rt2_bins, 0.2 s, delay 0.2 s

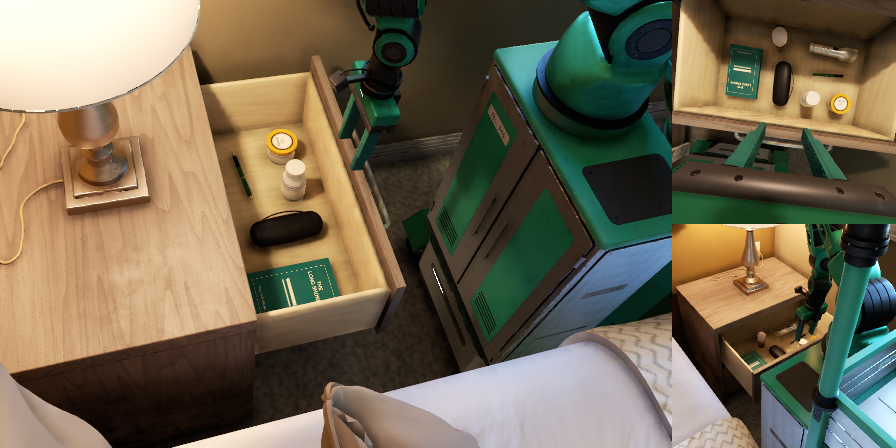R 580 -198 556, 13 0 -99, 0 -100 0, 66. Camera 942 508 1526, -25 -48 -84, -95 28 12

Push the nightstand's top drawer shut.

0 126 126 105 128 121 128 124
